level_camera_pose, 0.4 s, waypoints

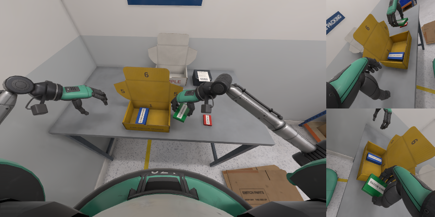R 90 429 307, 0 100 -1, -90 1 44, 53, tips 16 11 124, 21 79 125, 4 78 125, -13 78 122, -27 75 109. L -306 392 302, 5 100 7, -78 8 -62, 73, tips 15 -3 124, 21 -90 125, 4 -91 125, -13 -91 122, -27 -89 109. Base. Head 0 52. Camera 1417, 0 80 60, 100 0 0
R522607327500600499410501544053t500500500i500500500m500500500r500500500l500500500 L423598326505600507422508438073t500500500i500500500m500500500r500500500l500500500 B500500500 E500500

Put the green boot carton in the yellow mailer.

R494612334500600499401500513038t500512499i500494499m500496500r500498499l500499500 L423598326505600507422508438072t500499500m500501500l499496498 E499500
